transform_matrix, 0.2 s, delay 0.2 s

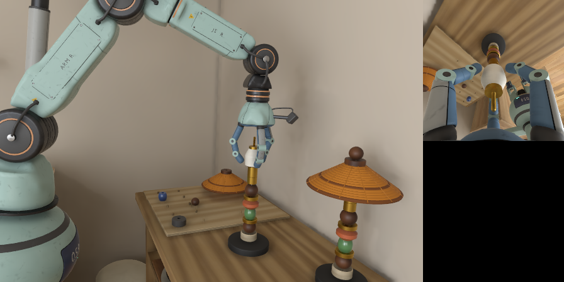R 525 -16 1065, -1 0 -100, -88 -48 0, 50, tips 0 -32 146, 28 17 146, -29 16 147. Base. Camera 256 -797 1265, 19 96 -19, 98 -19 3
matrix: 0.480 -0.877 -0.006 0.525 -0.878 -0.480 0.003 -0.016 -0.006 0.004 -1.000 1.065; gripper: 0.050; thumb: 0.000 -0.032 0.146; index: 0.028 0.017 0.146; middle: -0.029 0.016 0.147
base: 0.000 0.000 0.000

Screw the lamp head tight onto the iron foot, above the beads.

matrix: 0.972 -0.234 -0.005 0.525 -0.234 -0.972 0.005 -0.016 -0.007 -0.004 -1.000 1.066; index: 0.029 0.017 0.146; middle: -0.029 0.017 0.147
